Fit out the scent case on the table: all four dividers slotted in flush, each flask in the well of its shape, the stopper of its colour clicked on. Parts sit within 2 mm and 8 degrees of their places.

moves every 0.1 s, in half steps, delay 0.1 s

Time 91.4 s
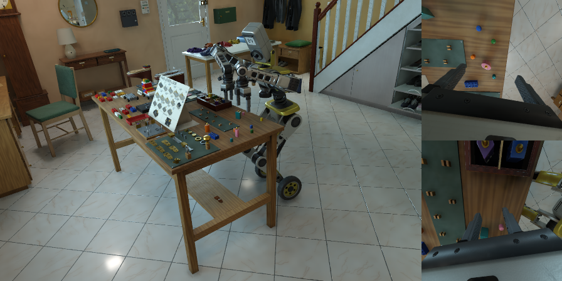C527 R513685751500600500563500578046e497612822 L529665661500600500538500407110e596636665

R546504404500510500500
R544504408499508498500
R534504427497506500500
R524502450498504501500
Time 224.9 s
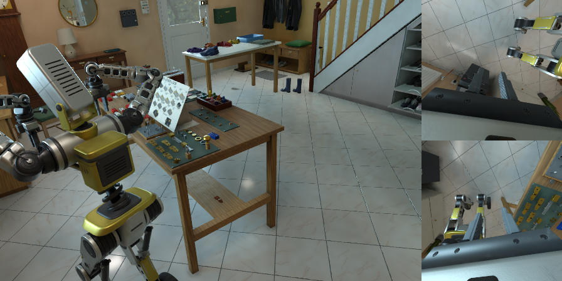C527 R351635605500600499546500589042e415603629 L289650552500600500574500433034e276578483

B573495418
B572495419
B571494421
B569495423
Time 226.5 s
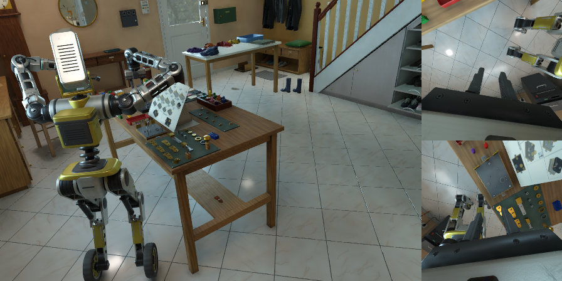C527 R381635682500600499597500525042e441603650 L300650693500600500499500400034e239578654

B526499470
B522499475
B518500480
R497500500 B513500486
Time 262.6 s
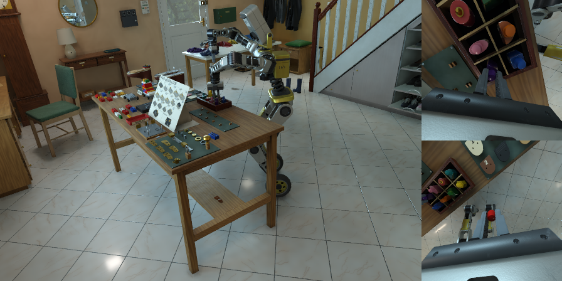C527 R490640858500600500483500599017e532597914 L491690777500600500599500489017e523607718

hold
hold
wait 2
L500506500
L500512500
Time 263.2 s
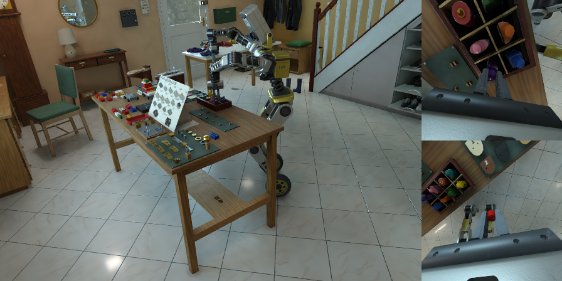C527 R490640858500600500483500599017e532597914 L491689777500600500599500489017e523607718

L500510500
hold
hold
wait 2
L500502500500500500517
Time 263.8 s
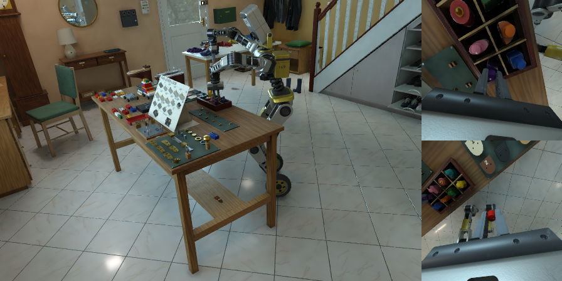C527 R490640858500600500483500599017e532597914 L491690777500600500599500489017e522608718

hold
hold
hold
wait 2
R495514481 L500478500
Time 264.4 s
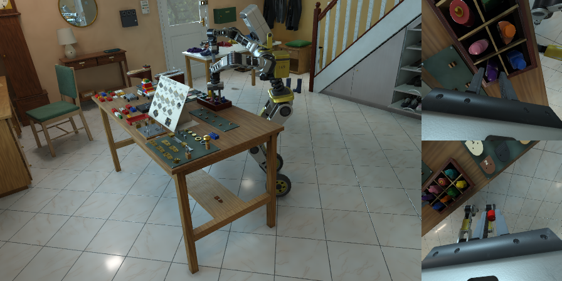C527 R490640858500600500483500599017e532597914 L491691777500600500599500489034e522608718

R487532459 L503458497
R483548437 L522448482e530474476
R479560422 L542450466e546476461
R477564414 L562468453e559490442
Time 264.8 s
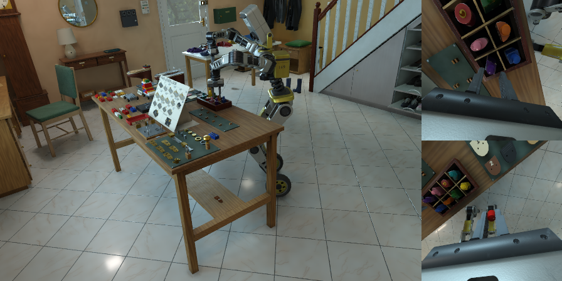C527 R488644852500600500483500599017e528598909 L491685776500600500599500489034e526604716

R475566412 L576492444e565520430
R475566412498500501500 L579504442e569540426
R477566414 L576504444e571544435
R477564414 L557502456e560540450
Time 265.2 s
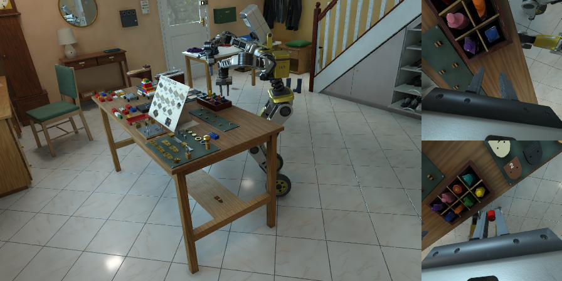C527 R483659833501600501483499599017e518602893 L506679766500600500599500489034e540607701

R475564415 L540502470e542538466
R475566415 L519502485
R476562419 L506502495
R481548435
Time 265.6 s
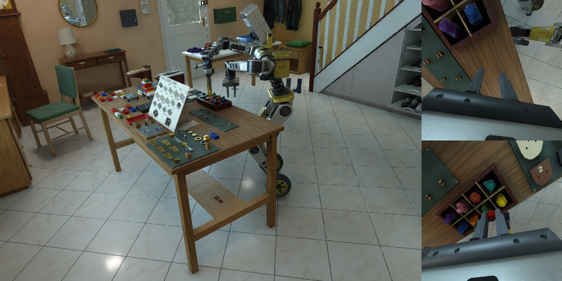C527 R478675812501600501483500599017e511610875 L517680757500600500599500489034e550615693

R488534456
R492516478
R495504494498500501500
R498500501
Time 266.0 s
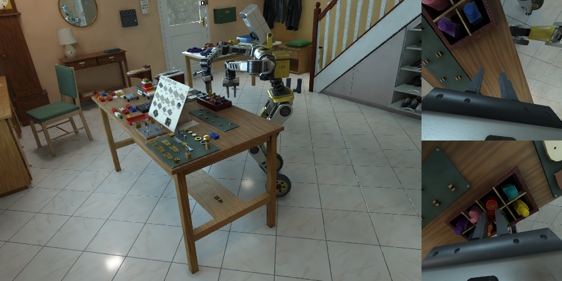C527 R475682801500600500483500599017e510616863 L517680757500600500599500489034e550615693

hold
hold
hold
R498516501
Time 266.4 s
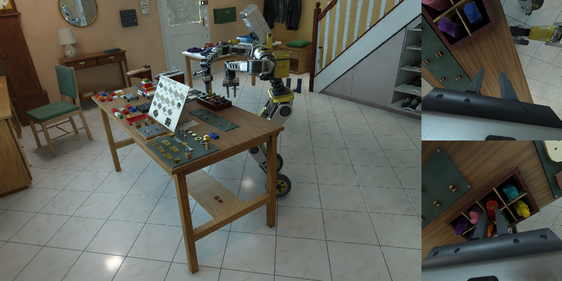C527 R475683802500600500483500599017e510616864 L517680757500600500599500489034e550615693

R497532503
R498536501
R499530498
R499526498
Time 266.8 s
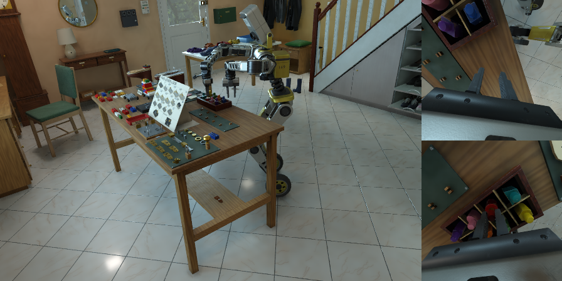C527 R474688802500600500483500599017e509619864 L517680757500600500599500489034e550615693

R500522500
R500514500
hold
hold
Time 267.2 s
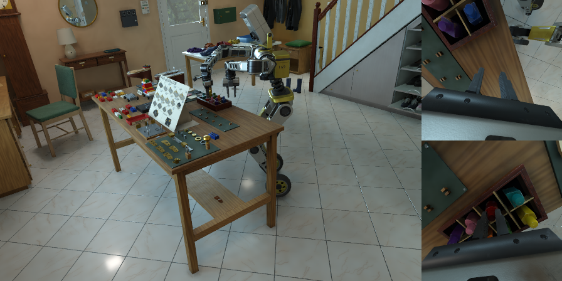C527 R474692802500600500483500599017e509621863 L517680757500600500599500489034e550615693

R501512502
R503520503
R503526503
R503532503502498499500
hold
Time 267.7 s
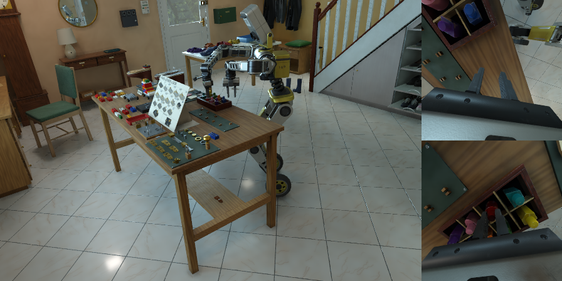C527 R474692802499600499483501599017e509621864 L517680757500600500599500489034e550615693

R503528503
R501516502
R500504500
R500496500
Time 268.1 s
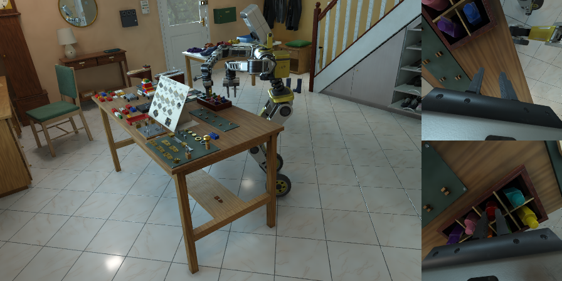C527 R474692802499600499483500598017e509621864 L517680757500600500599500489034e550615693

R500490500
R500488500
hold
hold
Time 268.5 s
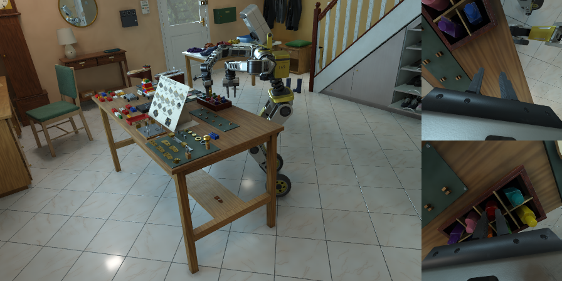C527 R474691802500600500482500598017e509621863 L517680757500600500599500489034e550615693

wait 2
R500508500
R500514500
R500510500
hold
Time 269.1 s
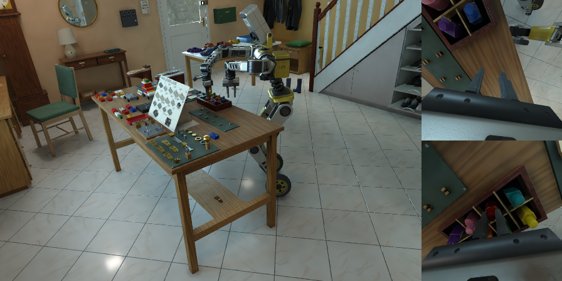C527 R474692802500600500483500598017e509621863 L517680757500600500599500489034e550615693

hold
hold
hold
R500502500500500500518
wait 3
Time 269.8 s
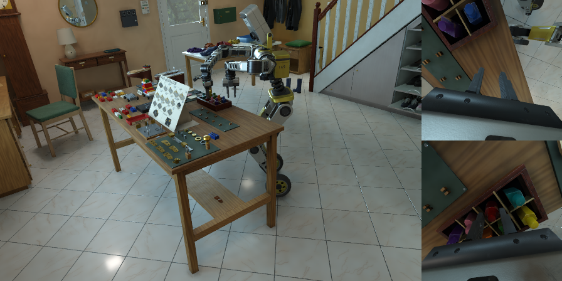C527 R474692802500600500483500598035e509622863 L517680757500600500599500489034e550615693

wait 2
R500476500
R499450506
R495436532
R490438562
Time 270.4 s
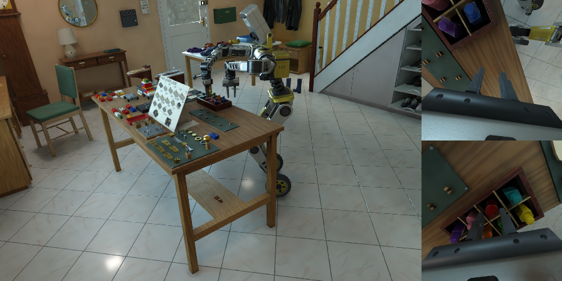C527 R474689802499600500483500598035e509619864 L517680757500600500599500489034e550615693

R489452588
R489468601
R487476605
R486478601502500499500
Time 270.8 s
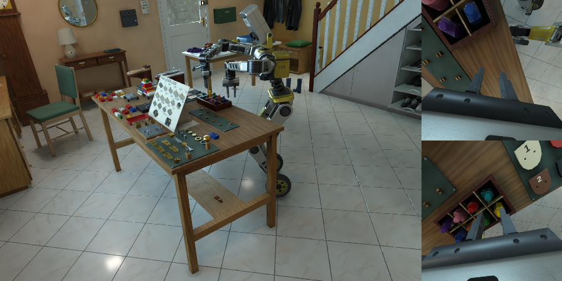C527 R472677817499600500483500598035e511612880 L517680757500600500599500489034e550615693

R488482581e518486555
R494490556
R497494528
hold
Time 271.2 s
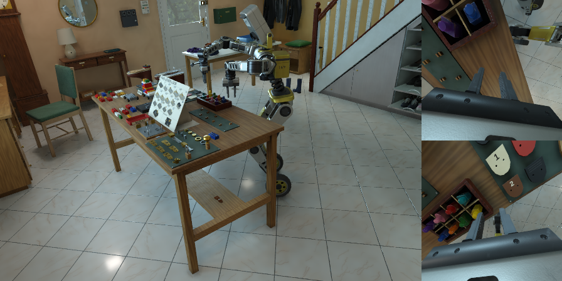C527 R469673837500600500483500598035e515610893 L517680757500600500599500489034e550615693

hold
hold
hold
hold
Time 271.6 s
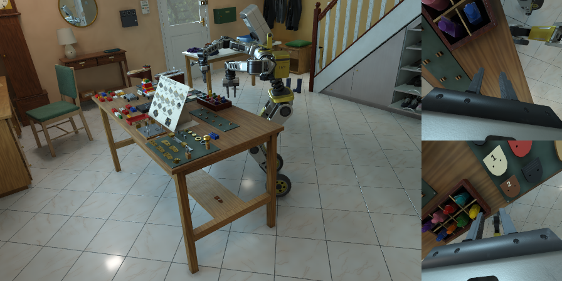C527 R469672838500600500482500598035e515610894 L517680757500600500599500489034e550615693

hold
hold
hold
hold
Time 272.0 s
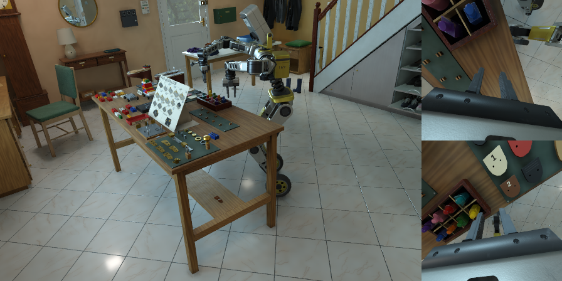C527 R469672838500600500483500598035e515610893 L517680757500600500599500489034e550615693

done
